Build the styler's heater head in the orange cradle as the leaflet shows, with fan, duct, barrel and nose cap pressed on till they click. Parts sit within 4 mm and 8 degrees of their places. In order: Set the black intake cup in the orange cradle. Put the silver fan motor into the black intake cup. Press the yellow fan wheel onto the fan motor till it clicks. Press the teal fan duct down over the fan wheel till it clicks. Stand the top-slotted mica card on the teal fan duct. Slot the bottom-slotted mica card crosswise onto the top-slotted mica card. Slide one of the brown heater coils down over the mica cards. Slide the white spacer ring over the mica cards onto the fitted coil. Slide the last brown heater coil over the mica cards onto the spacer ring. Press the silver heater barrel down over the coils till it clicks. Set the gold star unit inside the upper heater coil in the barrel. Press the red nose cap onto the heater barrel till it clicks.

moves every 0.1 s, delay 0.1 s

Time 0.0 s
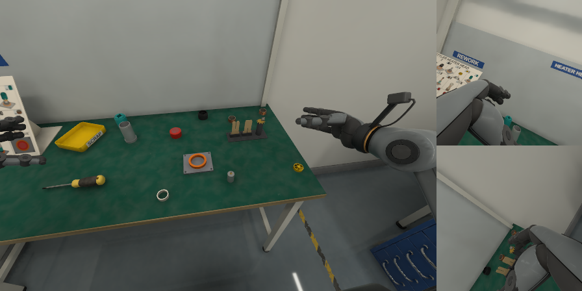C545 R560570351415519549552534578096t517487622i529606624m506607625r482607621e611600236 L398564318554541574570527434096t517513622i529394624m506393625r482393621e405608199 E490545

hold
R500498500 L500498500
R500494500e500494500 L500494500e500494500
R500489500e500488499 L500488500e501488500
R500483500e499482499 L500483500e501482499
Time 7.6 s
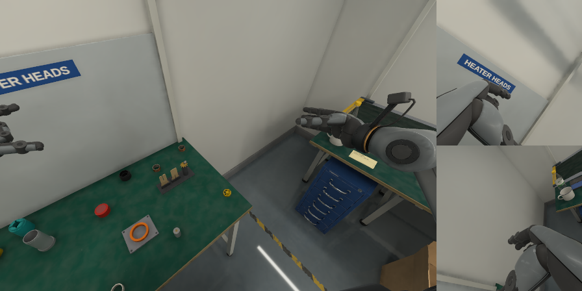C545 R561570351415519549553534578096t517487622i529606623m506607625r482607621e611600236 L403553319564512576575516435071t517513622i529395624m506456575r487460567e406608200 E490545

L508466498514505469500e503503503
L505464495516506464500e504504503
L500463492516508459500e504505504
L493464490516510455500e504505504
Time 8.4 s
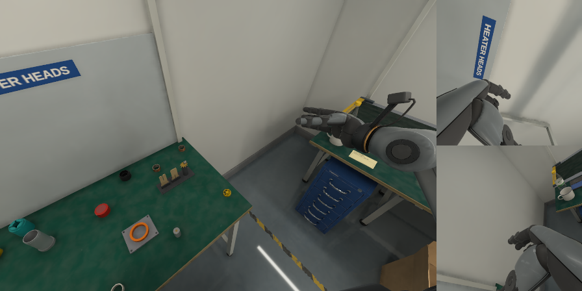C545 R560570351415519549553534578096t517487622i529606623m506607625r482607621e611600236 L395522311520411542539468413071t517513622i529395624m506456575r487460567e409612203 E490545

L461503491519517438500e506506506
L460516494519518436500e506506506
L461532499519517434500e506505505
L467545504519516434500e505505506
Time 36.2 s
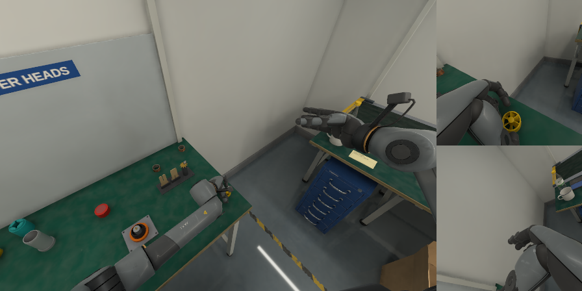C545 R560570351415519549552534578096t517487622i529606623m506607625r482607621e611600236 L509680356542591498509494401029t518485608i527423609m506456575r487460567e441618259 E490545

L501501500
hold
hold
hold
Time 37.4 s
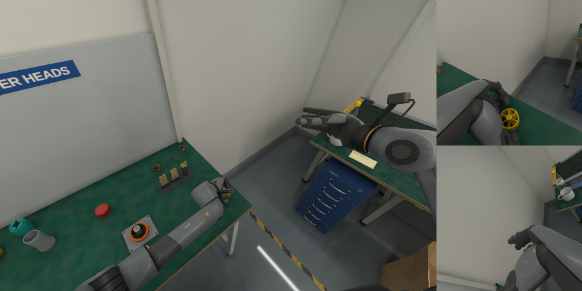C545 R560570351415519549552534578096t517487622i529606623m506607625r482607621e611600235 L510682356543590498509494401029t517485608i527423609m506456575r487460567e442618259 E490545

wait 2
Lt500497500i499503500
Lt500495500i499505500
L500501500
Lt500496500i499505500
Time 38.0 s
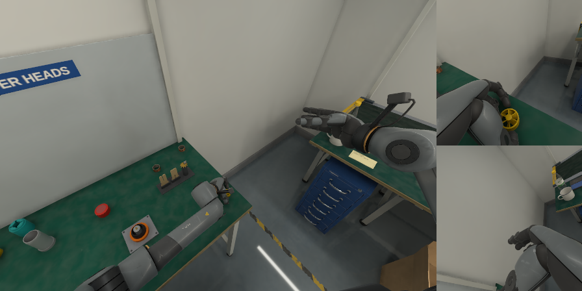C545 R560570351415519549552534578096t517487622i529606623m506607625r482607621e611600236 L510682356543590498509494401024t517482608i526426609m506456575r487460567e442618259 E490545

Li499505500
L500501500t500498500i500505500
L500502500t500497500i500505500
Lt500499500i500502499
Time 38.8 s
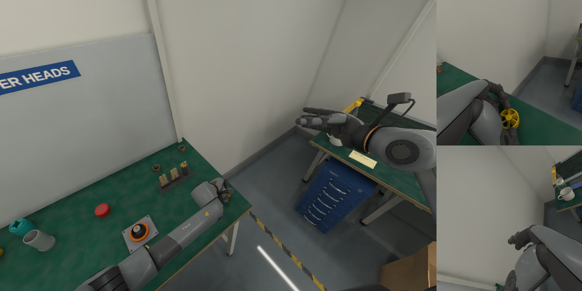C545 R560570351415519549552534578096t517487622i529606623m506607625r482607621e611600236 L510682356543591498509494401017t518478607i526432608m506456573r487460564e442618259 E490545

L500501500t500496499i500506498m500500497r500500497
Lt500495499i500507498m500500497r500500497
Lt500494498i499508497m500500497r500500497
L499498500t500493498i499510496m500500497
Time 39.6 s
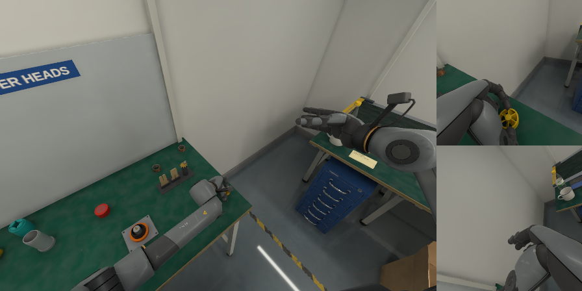C545 R560570351415519549552534578096t517487622i529606623m506607625r482607621e610600235 L507675355542591499510494401016t516477608i526432609m506456565r487459558e434617258 E490545

L453463488500495500500t502496499e462500478
L451463487500495500500t501495498i499508497r500499499e462497478
L450465488500495500500t501494498e463494479
L449470489500495500500i499509496e465492478
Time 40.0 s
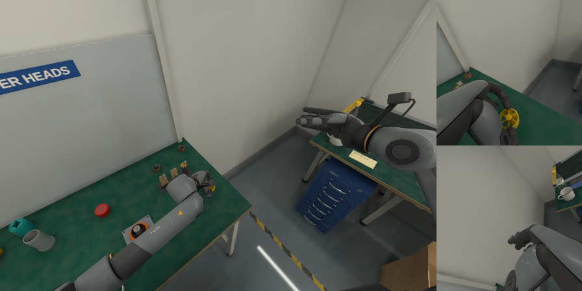C545 R560570351415519549552534578096t517487622i529606623m506607625r482607621e611600236 L487659350542591503517495402017t517477608i526432609m506455564r487458557e418616248 E490545

L445480489500494500500t501492498i499510496e468491476
L442488488499493500500e470490473
L440495488499492500500e473489471
L440499486500492500500e475488469
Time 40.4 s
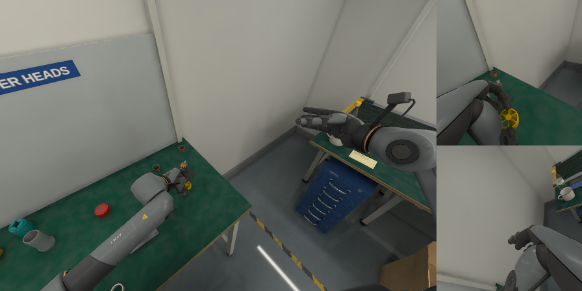C545 R560570351415519549552534578096t517487622i529606623m506607625r482607621e611600236 L463651345542590507527494404017t516477608i526432609m506455564r486458556e405612237 E490545

L442500480500492500500t502494498i499509497e477487464
L446500474500492500500t502497499i499506498r500499500e480485460
L449500468500491500500e483483456
L452500463500491500500
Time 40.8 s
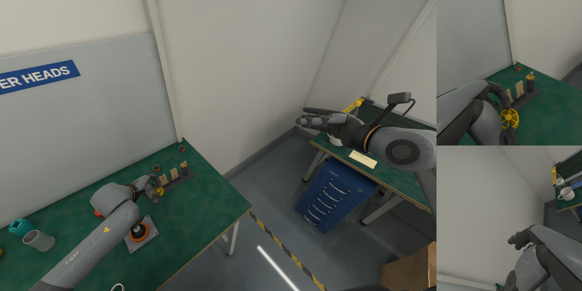C545 R560570351415519549552534578096t517487622i529606623m506607625r482607621e611600235 L438651336541590512539495408017t517477608i526432609m506455564r486457556e396606219 E490545

L455501459500491501500t501495498i499508497
L458504456500491501500t501494498
L464513456500491500500t501493497i499509496
L472522460499492500500t502492498i499510496
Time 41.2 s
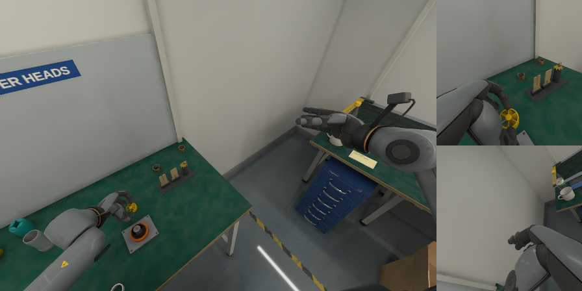C545 R561570351415519549552534578096t517487622i529606623m506607625r482607621e611600236 L419652318539590518551495414017t517477608i526432609m506455564r486457556e395597197 E490545

L482526471499494500500
L489524482500496500500t502494498i499509496
L495514491t502497499i500506498
Lt501498499i499505498
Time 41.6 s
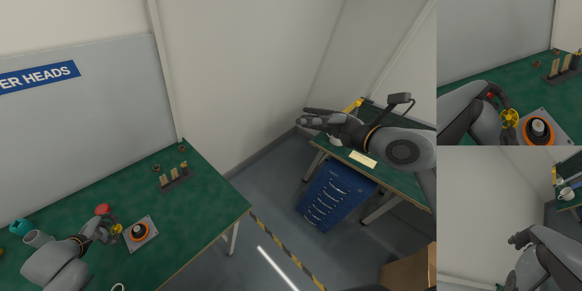C545 R560570351415519549552534578096t517487622i529606623m506607625r482607621e611600236 L412662306538590520557495418017t517477608i526432609m506455564r486457556e400597188 E490545

L500501500r500501500
hold
L503500501r500501501
L514501507
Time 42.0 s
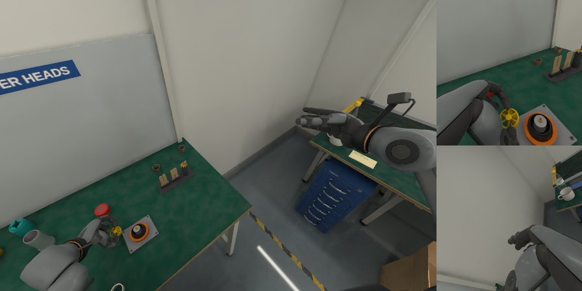C545 R560570351415519549552534578096t517487622i529606623m506607625r482607621e611600236 L412663306537590520557495418017t517477608i526432609m506455564r486458556e401597188 E490545

L525503512501500500500
L529504514e514520511
L527505512501500500500e512517511
L516504508e508511507
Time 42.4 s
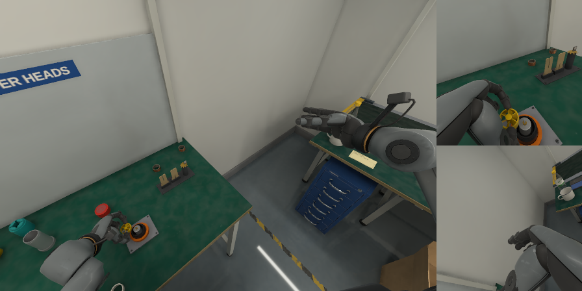C545 R560570351415519549553534578096t517487622i529606623m506607625r482607621e611600236 L422664311537590521557495418017t517477608i526432609m506455564r487458557e406605193 E490545

L506504503
L501503500500500499500
hold
hold
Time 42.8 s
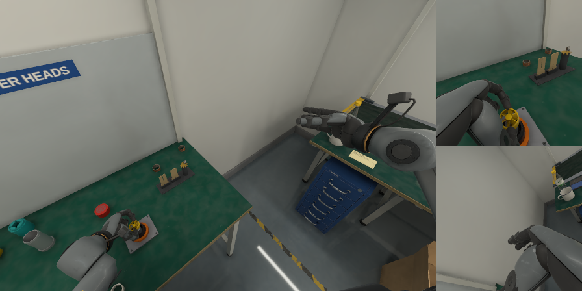C545 R560570351415519549553534578096t517487622i529606623m506607625r482607621e611600236 L425665312538590522557495418017t517477608i526432609m506455564r487458557e407606194 E490545

hold
hold
hold
L500502500
L500505500
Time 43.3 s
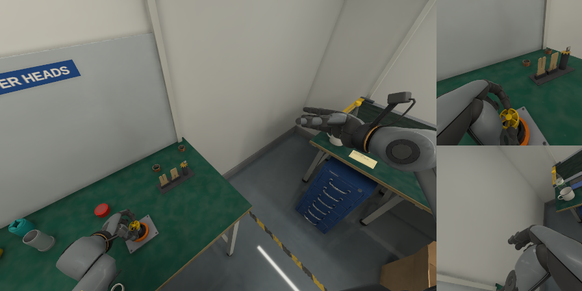C545 R560570351415519549552534578096t517487622i529606623m506607625r482607621e611600236 L425666312538590522557495418017t517477608i526432609m506455564r487458557e407606194 E490545

L500506500
L500506500
L500505500
L500504500
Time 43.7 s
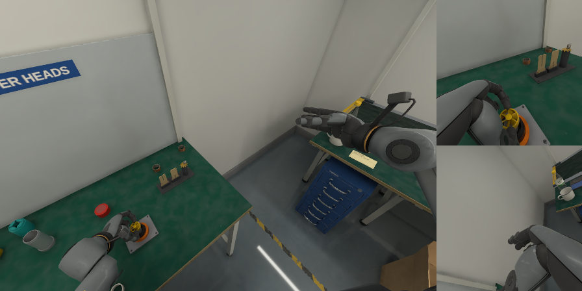C545 R560570351415519549552534578096t517487622i529606623m506607625r482607621e611600236 L425668312538590522557495418017t517477608i526432609m506455564r487458557e408607194 E490545

L500503500
Lt501497499i500507498
Lt501496499i500507497r500499499
Lt500495499i499508497
L500500500i499509497
hold
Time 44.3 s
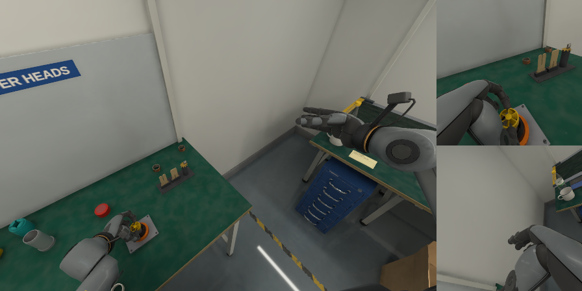C545 R560570351415519549552534578096t517487622i529606623m506607625r482607621e611600236 L425668312538590522557495418017t517477607i526432609m506455564r486457557e408607194 E490545

hold
hold
L500500500
hold
hold
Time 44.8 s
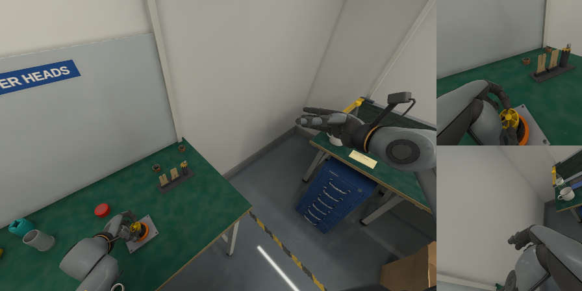C545 R560570351415519549552534578096t517487622i529606623m506607625r482607621e611600236 L425668312538590522557495418017t517477608i526432609m506455564r486457556e408607194 E490545

hold
Li499507497
Lt501498499i500503499
Lt500501500i500499500
Lt500502500i500499500
Lt500503500i500499500
Lt500503500i500498500
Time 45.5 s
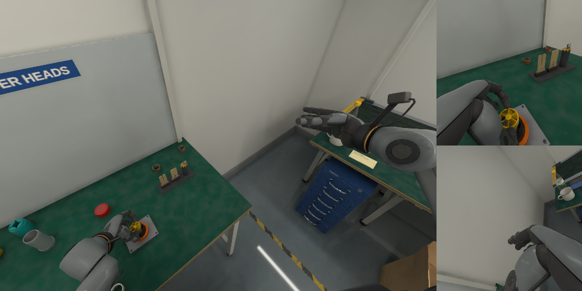C545 R560570351415519549552534578096t517487622i529606623m506607625r482607621e611600236 L425668312538590522557495418019t517478608i526430609m506455564r486457556e408607194 E490545

Lt500505501i501494500m500500501r500501501
Lt500504500m500501505r500501505
Lt500502500m500500506r500503506
Lm500500506r500502507
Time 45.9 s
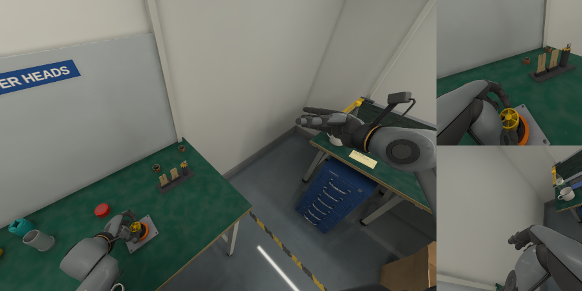C545 R560570351415519549552534578096t517487622i529606623m506607625r482607621e611600236 L425668312538590522557495418026t517483608i527425610m506456567r487458559e408607194 E490545

Lt501500500m500500506r500501505
L500498500m500501505r500500504
L500495500
L499490499
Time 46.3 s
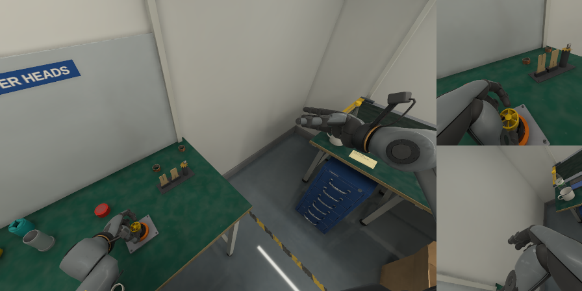C545 R560570351415519549552534578096t517487622i529606623m506607625r482607621e611600236 L425668312538590522557495418027t517483608i527424610m506456574r487460566e408607194 E490545

L500487499
L500491499
L500496500
hold
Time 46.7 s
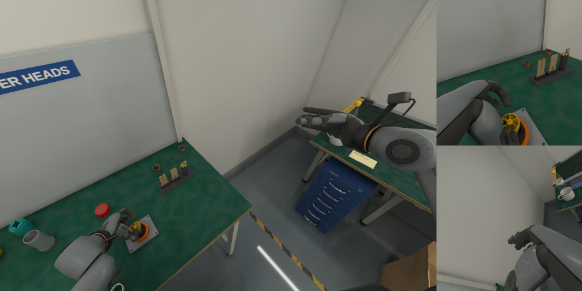C545 R560570351415519549552534578096t517487622i529606623m506607625r482607621e611600236 L425663312538590522557495418027t517483608i527424610m506456574r487460566e407606193 E490545

hold
Lt500497500i500503500
L500500501t500495500i500506500
L500499501t500495500
Li500506500
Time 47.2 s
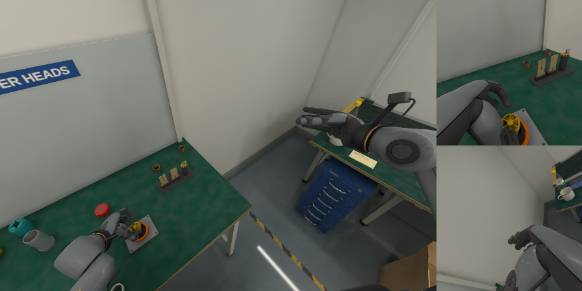C545 R560570351415519549552534578096t517487622i529606623m506607625r482607621e611600236 L425663312538590522557495418021t518480608i526428610m506456574r487460566e407606194 E490545

Lt500498500i500506500
L500500500t500498500i500506500
Lt500498500i500506500
Lt500497500i500506500
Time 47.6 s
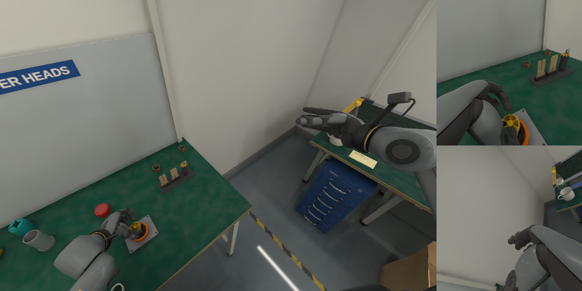C545 R560570351415519549552534578096t517487622i529606623m506607625r482607621e611600236 L425663312538590522557495418015t518477608i526435610m506456574r487460566e407606194 E490545

Lt500496500i500506500
Lt500496499i500506499
Lt500496499i500506499
Lt500496500i500506500
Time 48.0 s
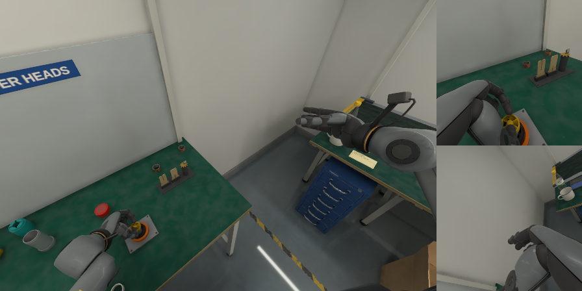C545 R560570351415519549552534578096t517487622i529606623m506607625r482607621e611600236 L425663312538590522557495418006t518472608i525443609m506456574r487460566e407606194 E490545

Lt499496500i499505500
L500502500t500496500i500504500
L500505500t500496500
L500506500t500495500
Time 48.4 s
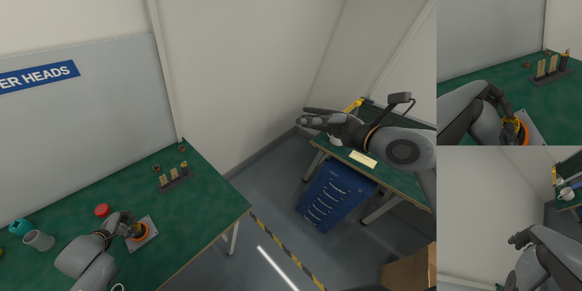C545 R560570351415519549552534578096t517487622i529606623m506607625r482607621e611600236 L425664313538590522557495418000t517468607i524449609m506456574r487460566e407606194 E490545

L500506500t500495500i500501500
L501505500t500495500
L500507500t501496498i500503498
L500509500t502486492i499512491m500500498r500500498
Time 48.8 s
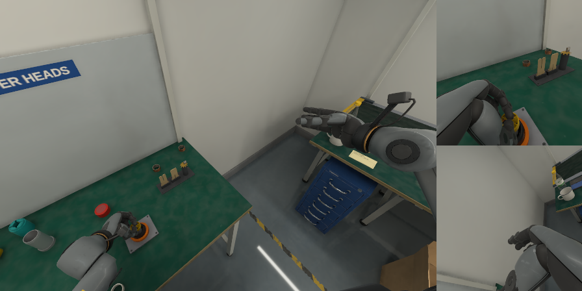C545 R560570351415519549552534578096t517487622i529606623m506607625r482607621e611600236 L425665313538590522557496418000t517464608i524450608m506456574r487460566e408607194 E490545

L500510500t504477485i498518485m500500497r500500497
L499512500t505474483i499520483m500500497
L499514500m500500497r500500497
L498516500t506474484i499520483m500500497r500500497
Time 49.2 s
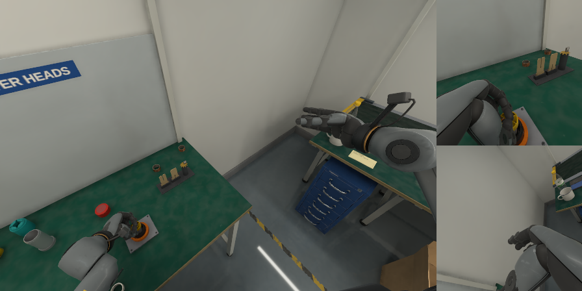C545 R560570351415519549552533578096t517487622i529606623m506607625r482607621e610600237 L425666313538590523557497418000t516463606i524453606m506456571r487460564e408608195 E490545

L498519500m500500497
L497521501i499520482m500500497r500500497
L498502503499500500500m500500497
L497502502498500500500m500500497r500499497
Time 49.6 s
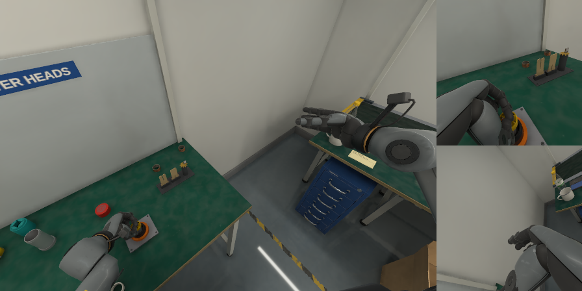C545 R560570351415519549552533578096t517487622i529606623m506607625r482607621e610600237 L425666314538589524557497418000t515462605i524454606m506456568r487460560e408608195 E490545

Lt508477487m500500497
Lt504504505i501492506m500499499r500499499
Lt504506506i501490508m500500502r500500502
Lt504509506i501489507m500500506r500501505
